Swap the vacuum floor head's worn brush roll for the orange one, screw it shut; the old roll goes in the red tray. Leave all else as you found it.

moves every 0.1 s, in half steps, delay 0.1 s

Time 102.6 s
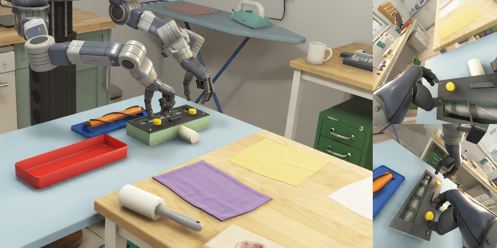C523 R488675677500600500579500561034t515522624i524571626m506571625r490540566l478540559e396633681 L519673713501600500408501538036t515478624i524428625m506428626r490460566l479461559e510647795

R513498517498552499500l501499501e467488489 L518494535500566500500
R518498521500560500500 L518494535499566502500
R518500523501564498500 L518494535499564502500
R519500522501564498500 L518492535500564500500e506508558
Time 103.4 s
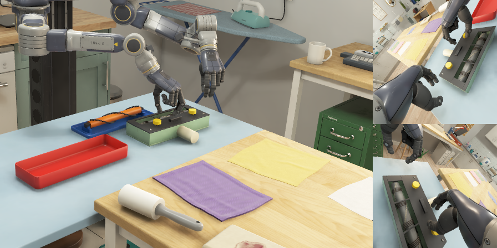C523 R495674685500600499598499478034t515522624i524571626m506571625r490540566l479539560e391622679 L527671728500600500481500598036t515478624i524428625m506428626r490460566l479461559e515652823

R518500521501562498500e553466524 L511496524500548500500
R516500520501560498500e558478528 L508496517500534500500
R512498515501548498500e551488525 L502496508501518498500
R508498510500534500500 L498498503
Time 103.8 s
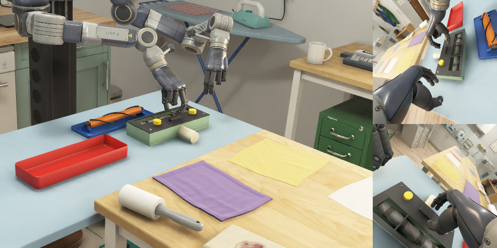C523 R500675690501600499578499438034t515522624i524571626m506571625r490540566l479539560e401614684 L530670732500600500512500599036t515478624i524428625m506428626r490460566l479461559e515651825

R503506507500520500500
R500510504
R496508502500502500500
R497502501
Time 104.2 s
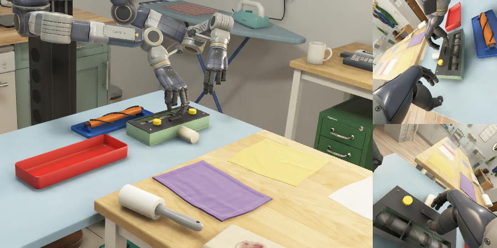C523 R501676691501600499570499429034t515522624i524571626m506571625r490540566l479539560e406614686 L530670733501600500513500599036t515478624i524428625m506428626r490460566l479461559e515651825

hold
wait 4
R497498501 L498498499
hold
hold
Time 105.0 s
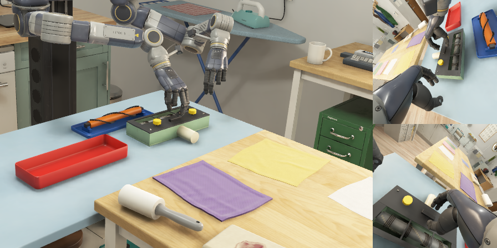C523 R501676691501600499570499429034t515522624i524571626m506571625r490540566l479539560e406614686 L530670732501600500513500599036t515478624i524428625m506428626r490460566l479461559e515651825

hold
R497514501t500505500i500494500m500495500
R497530501
R498530503i500494500m500495500
R499520502t500504500i500494500m500495500
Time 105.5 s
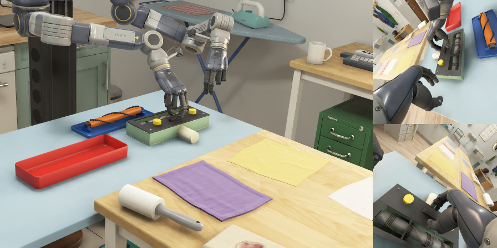C523 R501679691501600499570499429027t515525624i524567626m506568625r490540566l479539560e407616686 L530670732501600500513500599036t515478624i524428625m506428626r490460566l479461559e516651825

R497508501t500504500i500494500m500495500
Rt500504500i500494500m500495500
Rt500505500m500495500
Rt500505500i500499499m500494500
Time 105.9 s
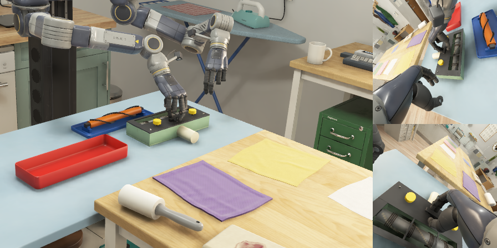C523 R501682691501600499570499429018t515529624i524561626m506562626r490540566l479539560e407617686 L530670732501600500513500599036t515478624i524428625m506428626r490460566l479461559e516651825

Rt500505500m500499500
Rt500505500
Rt500505500m500501499
Rt500505500
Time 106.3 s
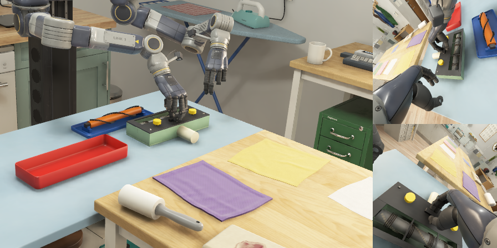C523 R501682691501600499570499429012t515534625i524561625m506560626r490540566l479539560e407617686 L530670732501600500513500599036t515478624i524428625m506428626r490460566l479461559e516651825

Rt500506500
Rt500506500
R497500501t500505498i499498499m500497499
R498498499t501511495i499494498m500494497r500500497l500501498
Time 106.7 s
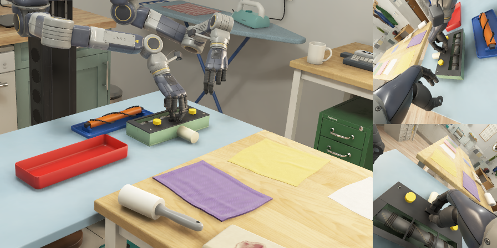C523 R501682691501600499570499429010t515537625i524561625m506562626r490540566l479539560e407617686 L530670732501600500513500599036t515478624i524428625m506428626r490460566l479461559e516651825

R498494499t502517493i498490497m500490496l501500497
R497492501t502518493r500500497
R496490502r500500497l501500497
Rr500500497
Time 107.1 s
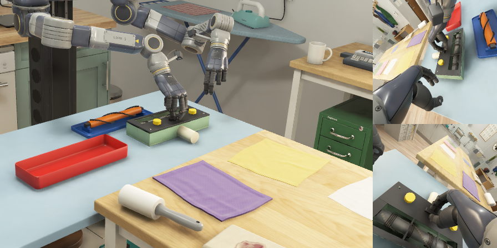C523 R501681691501600499570499429007t515538624i524560625m507560625r490540564l479539557e407617686 L530670732501600500513500599036t515478624i524428625m506428626r490460566l479461559e516651825

R497494501r500500497l500500498
Rr500500497l500500498
R497494501
R497494501r500501497l500501498
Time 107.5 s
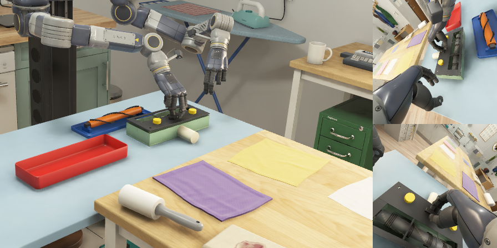C523 R501680691501600499570499429007t515538624i524560625m507560625r491540560l479539554e407617686 L530670732501600500513500599036t515478624i524428625m506428626r490460566l479461559e516651825

R498494499e505496503
Re505496503
R499496502r499501498l500501499
hold
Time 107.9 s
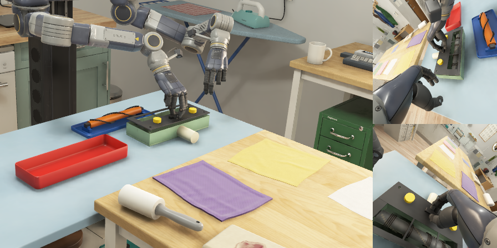C523 R501680691501600499570499429007t515538624i524560625m507560625r491541558l479540552e407616686 L530670732501600500513500599036t515478624i524428625m506428626r490460566l479461559e516651825

hold
Rr500502499l500501499
hold
R497496501
R497494501
R497490501
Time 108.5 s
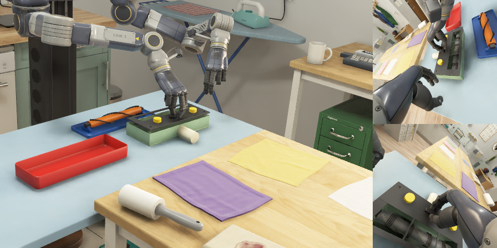C523 R501679691501600499570499429007t515538624i524560625m507560625r490543556l478542551e407616686 L530670732501600500513500599036t515478624i524428625m506428626r490460566l479461559e516651825

R496488500
R496488500
R497488501
hold
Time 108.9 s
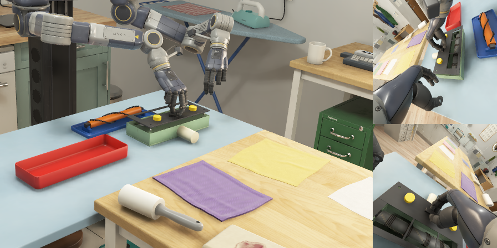C523 R501677691501600499570499429007t515538624i524560625m507560625r490543556l478542551e406615686 L530670732501600500513500599036t515478624i524428625m506428626r490460566l479461559e516651825

hold
hold
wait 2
R475498491
R449498480e456492479
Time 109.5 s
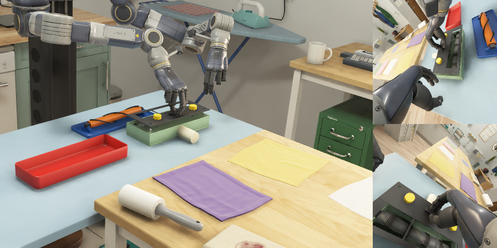C523 R501677691501600499570499429007t515538624i524560625m507560625r490543556l478542551e406615686 L530670732501600500513500599036t515478624i524428625m506428626r490460566l479461559e516651825

R426498467e433488472
R411498460e413490469
R404498458e404490472
R403498459500498500500e404494479
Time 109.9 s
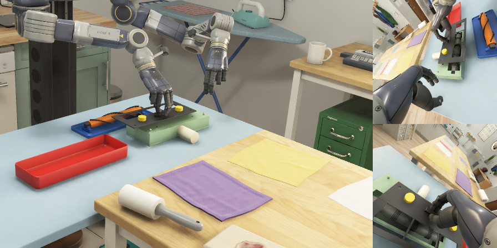C523 R487677685501600499570498429007t515538624i524560625m507560625r490543556l478542551e392612681 L530670732501600500513500599036t515478624i524428625m506428626r490460566l479461559e516651825

R404498458e400494486
R404500458e402494494
R403500459502498501500e397514498
R404498458e394532504
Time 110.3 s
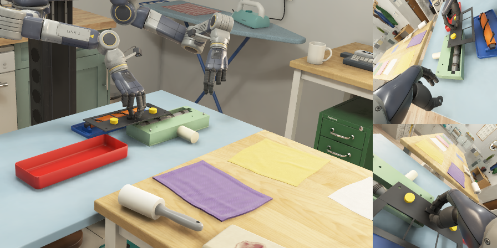C523 R466677675502600499571498429007t515538624i524560625m507560625r490543556l478542551e370610678 L530670732501600500513500599036t515478624i524428625m506428626r490460566l479461559e516651825

R404500458e399522514
R404500458e400506524
R405498459e407502531
R404498461e410504538
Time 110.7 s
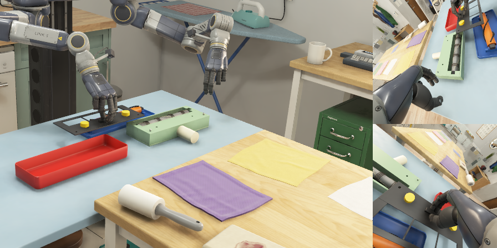C523 R445677666501600499571498430007t515538624i524560625m507560625r490543556l478542551e346614681 L530670732501600500513500599036t515478624i524428625m506428626r490460566l479461559e516651824

R403500459e416504544
R404500458500498500500e420502548
R405498459
R405498459
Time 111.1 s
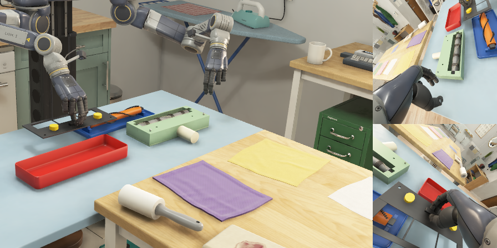C523 R424677657502600499572498430007t515538624i524560625m507560625r490543556l478542551e327615691 L530670732501600500513500599036t515478624i524428625m506428626r490460566l479461559e516651824

R409498461
R415502463e457516541
R431516470e472516529
R449534480502498501500e481522519
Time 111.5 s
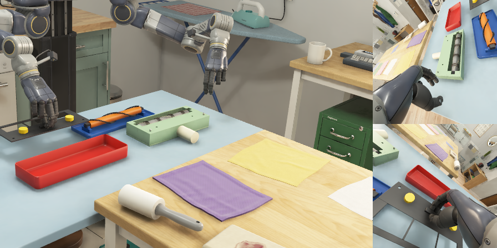C523 R404677648502600500572498430007t515538624i524560625m507560625r490543556l478542551e314619702 L530670732501600500513500599036t515478624i524428625m506428626r490460566l479461559e516651824

R473548490e495518504
R490556496e503514495
R499544502
R501528503
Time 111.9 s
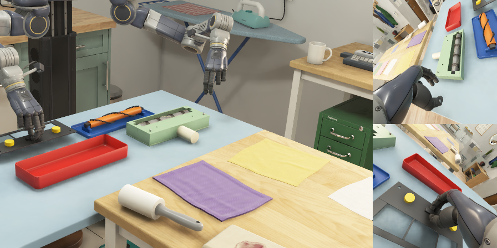C523 R397687645502600501572499431007t515538624i524560625m507560625r490543556l478542551e312623704 L530670732501600500513500599036t515478624i524428625m506428626r490460566l479461559e516651824

R501518503
R500516504
R501508503
hold
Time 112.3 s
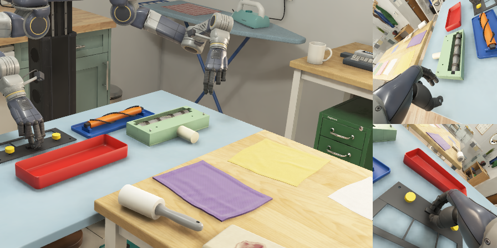C523 R397693645501600500572499431007t515538624i524560625m507560625r490543556l478542551e312626704 L530670732501600500513500599036t515478624i524428625m506428626r490460566l479461559e516651824

R499500502
hold
hold
Rt501509497i500496499m499496498 L493502500494490498500
R499498502t501500500i500499500m500499500 L486506496488478500500
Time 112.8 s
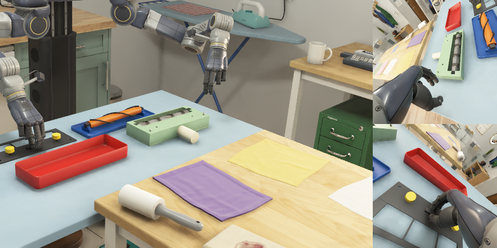C523 R397693645501600500572499431007t515538624i524560625m507560625r490543556l478542551e312626704 L530670732501600500513500599036t515478624i524428625m506428626r490460566l479461559e516651824

Rt500498500i500502500m500502500 L478512493482468498500
Rt500497500i500503500m500503500 L475514491479460496500
R499498502t500497500i500504500m500504500 L473512490476456497500
R499494502t500490500i500508500m500508500r500499502l500499501 L471514489476456497500
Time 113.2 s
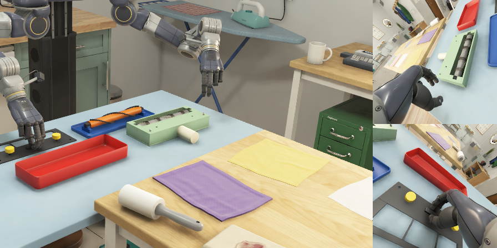C523 R397693645501600500572499431011t516535625i524562625m507562625r490543556l478542551e312626704 L526673730504599489490511599036t515478624i524428625m506428626r490460566l479461559e512660830

R501480503t500483500i500515500m500514500r500497503l501497503 L470514488476456497500
R502468504i500511500m500511500r500498506l500499504 L470514488476456497500e461554501
R509468508r500499504l500499503 L469514490476456497500e456556491
R519472512r500500503l500501504 L470514488476456497500e449560480
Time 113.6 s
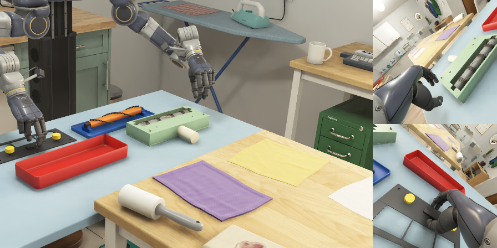C523 R397689645501600500572499431039t515521625i524575625m507574625r490540559l478540553e312624704 L520676726512596474460529587036t515478624i524428625m506428626r490460566l479461559e504672832

R535468522503500499500r500500502l501499504 L473514487476456497500e446558473
R551462532r500500502l501499504 L474514488479460496500
R569460544504502498500r500500502e534466469 L481510493483468496500
R582464550506502499500r500500502e547466459 L488506497488478497500
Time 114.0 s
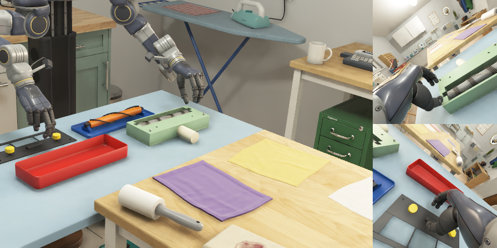C523 R404682649502600502572500431043t515518624i524576625m507576625r490540563l479539558e315619701 L514679723524590463436543564036t515478624i524428625m506428626r490460566l479461559e493684827

R591478555506500499500r500500502e559478452 L493502500494488498500
R594492557506500499500r500500502e567484450
R592498556506500499500e574492450
R592498556506500499500e582494453
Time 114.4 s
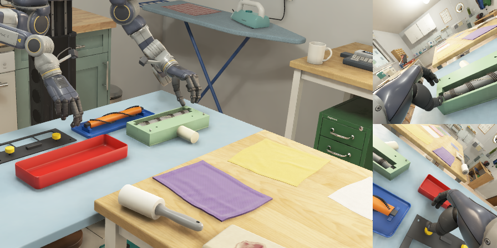C523 R424678660503600506572502430043t515518624i524576625m507576625r490540565l479539559e327613691 L512680722529587461430547554036t515478624i524428625m506428626r490460566l479461559e489687824

R593498559506502499500e590498455 L501500503
R593498559506502499500e594500460
R594498557506500499500e597502467
R592500556506500499500e602502474
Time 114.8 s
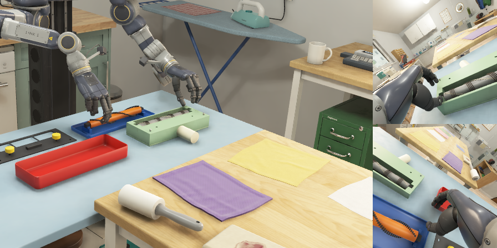C523 R444678672503599510571505430043t515518624i524576625m507576625r490540566l479539559e345612682 L512680722529587461430547554036t515478624i524428625m506428626r490460566l479461559e489687825

R592500556506500499500e600508481
R592498556506500499500e600508488
R592498556506502499500e602508496
R592500556504502498500e604510504
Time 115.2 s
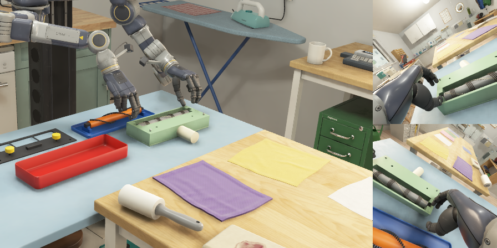C523 R465678684504599515571508430043t515518624i524576625m507576625r490540566l479539559e367613677 L512680722529587461430547554036t515478624i524428625m506428626r490460566l479461559e489687825

R588500556504500498500e595510511
R583500552506500499500e589510516
R566498542e572510517
R546498529503500499500e546508513
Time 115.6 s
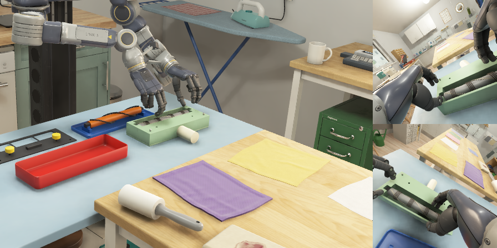C523 R485678696504598518571510430043t515518624i524576625m507576625r490540566l479539559e389615679 L512680722529587461430547554036t515478624i524428625m506428626r490460566l479461559e489687824

R522498514501500498500
hold
hold
hold
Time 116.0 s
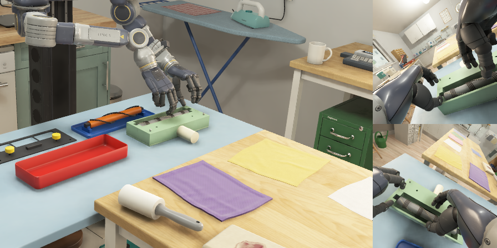C523 R491678700505598520571510430043t515518624i524576625m507576625r490540566l479539559e396616681 L512680722529587461430547554036t515478624i524428625m506428626r490460566l479461559e489687825

hold
Lt515495501i501489501m500495501r500500501
L499498502t540474493i502467497m500474503r499500517l500502505
Lt551453477i503444484m500449498r496473548l497493528
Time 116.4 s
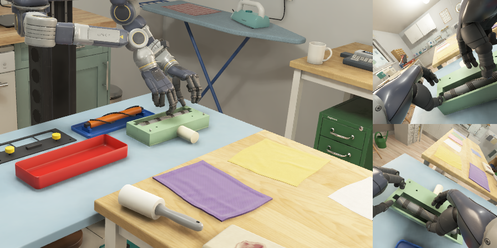C523 R491678700505598519571510430043t515518624i524576625m507576625r490540566l479539559e395616681 L512680722529587461430547554036t518478625i524426626m506427626r490460566l479461559e489687825

Lt537438461i502446475m498437485r491422547l487460544
Lt502438455i501466479m498451480r493402517l480422524
Lt487459469i500486489m498474483r496424488l483425499
Lt488483488i500493494m499489491l494458487
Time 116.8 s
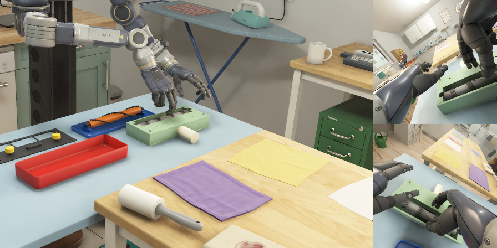C523 R491678700505598520571510430043t515518624i524576625m507576625r490540566l479539559e395616681 L512680722529587461430547554037t572416588i527365605m505362616r483393620l465426605e489687825

Lt497500501i496507507m500501500r500490492l499487490
Lt497514510i491536523m499537517r501517511l501504503
Lt489527513i491570527m500586504r504570513l506536514
Lt477540508i495578515m502594469r507597480l515572498
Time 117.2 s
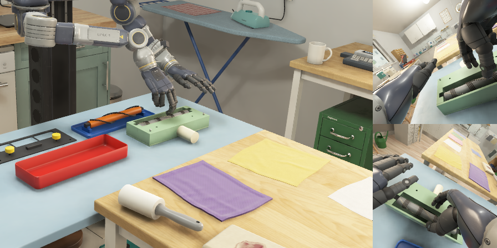C523 R491678700505598520571510430043t515518624i524576625m507576625r490540566l479539559e395616681 L512680722529587461430547554020t559401579i522371611m504362615r483362605l460382590e489687825

Lt468545498i499554503m503563450r506577454l516570469
Lt475533494i500524497m502522461r504532452l506544460
Lt485517494i500508498l504512473
Lt495505496i500504499m500501496r500500492l504501492
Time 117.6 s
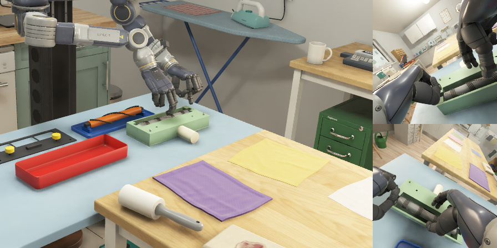C523 R491678700505598520571510430043t515518624i524576625m507576625r490540566l479539559e395616681 L512680722529587461430547554000t529449586i517446626m506456578r490460575l474461572e489687825

R499502502 L499500502t497502497i500504499r500500497l502500495
R498514503 L497510501l501499496
R498524503 L496520502500498500500
R497524501 L498524503t499500499
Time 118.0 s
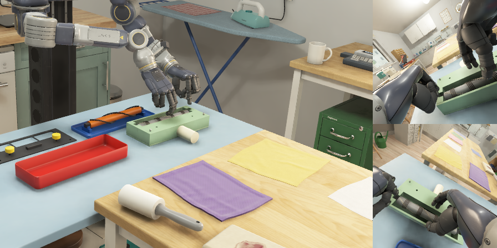C523 R491679700505598519571510430043t515518624i524576625m507576625r490540566l479539559e396617681 L512680722529587461430547554000t522456581i517451625m506457575r490460566l478462561e488687825

R497514501 L499524502
R497508501 L497518501
Rm499501501 L497512501
L495506497
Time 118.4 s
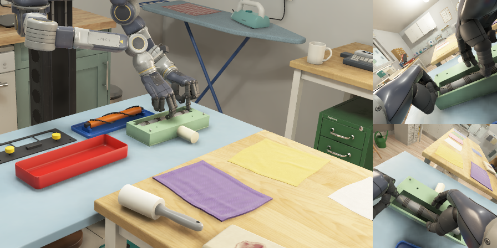C523 R491682700506598519571510430043t515518624i524576625m507575624r490540566l479539559e396619681 L512685723529587461430547553000t521456580i517451625m506457574r490460566l477462560e485690827

L491502492
Rm499502502 L493492493i500501500
L493480496
Rm500504502 L493470496e523484486
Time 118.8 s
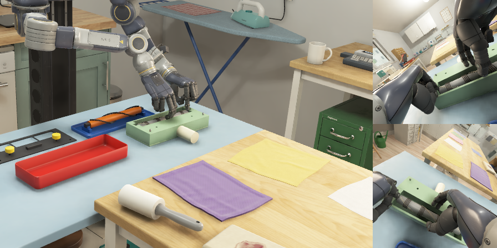C523 R491682700505598519571509430042t515518624i524576625m506573624r490540566l479539559e396619681 L511686722529587461430547553000t521456580i517452625m506457574r490460566l477462560e485690826

L493462496e530480483
Rm501505502 L492454495e530478474
Rm501506502 L490450494e530476472
R498504503 L492466495
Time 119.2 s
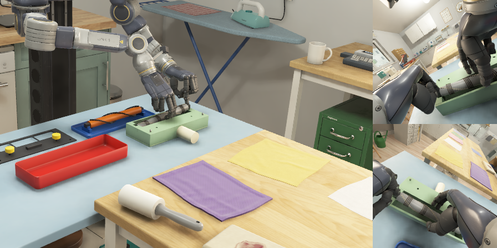C523 R491682700505598519571509430042t515518624i524576625m506573625r490540566l479539559e396619681 L510678721529587461430547553000t521456580i517453624m506457574r490460566l477462560e490686822

Rm501507502
hold
Rm501507502
hold
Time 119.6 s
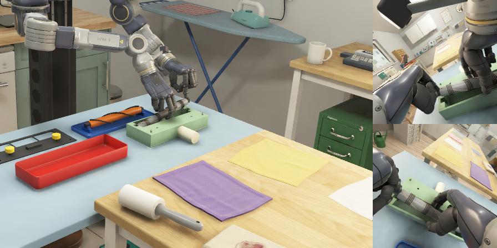C523 R491682700505598519571510430043t515518624i524576625m506575625r490540566l479539559e396618681 L510674720529587461430547553000t521456580i517453624m506457574r490460566l477462560e492684819

hold
hold
hold
Li500499500
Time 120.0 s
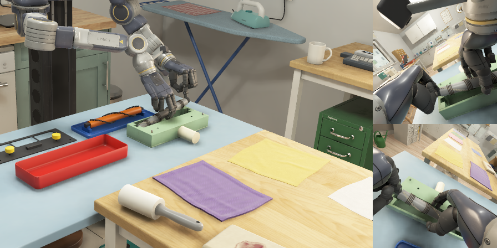C523 R491682700505598519571509430043t515518624i524576625m507576625r490540566l479539559e396618681 L510674720529587461430547553000t521456580i517453624m506457574r490460566l477462560e492684819

R499504502502498501500
Rm500505502
hold
hold
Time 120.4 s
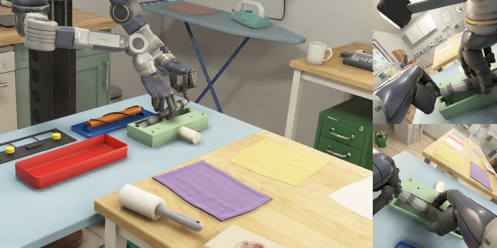C523 R491682700505598519571510430044t515518624i524576625m507577626r490540566l479539559e396619681 L510674720529587461430547553000t521456580i518454624m506457574r490460566l477462560e492684819

R498502503m500504501 Li499497501
R499500502m500503501
R501500498m500502501 Li499496501
R503500499
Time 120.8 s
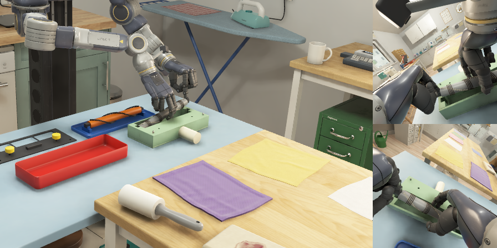C523 R491682700505598519571510431045t515518624i524576625m506578626r490540566l479539559e396618681 L510674720529587461430547553000t521456580i517453624m506457574r490460566l477462560e492684819

Rm500502501
R500500500m500502500 Li500498501
hold
Rm500501500 Li500499500
